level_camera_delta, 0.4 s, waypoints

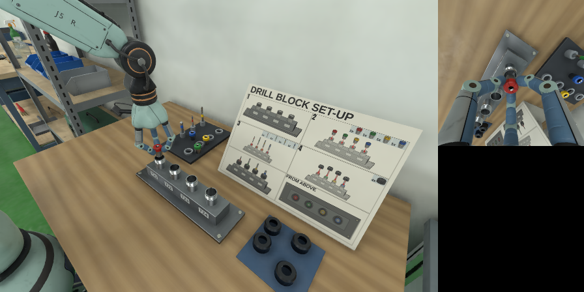R -176 359 476, 3 100 4, 62 -4 78, 20, tips 0 -18 146, 15 9 146, -15 9 146. Base. Camera 481, 1 59 80, 100 -1 0

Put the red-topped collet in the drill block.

R499519500500500500485t500511495i486491492m514492493 B500500500
